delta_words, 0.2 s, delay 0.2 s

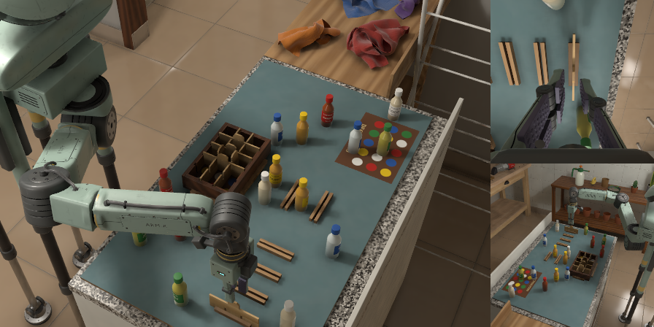R -29 1153 691, 0 100 1, -49 1 -87, 20. Base. Camera 1273, 0 74 67, 100 0 0

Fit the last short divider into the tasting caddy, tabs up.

R down 6 tipaway 0 B500500500
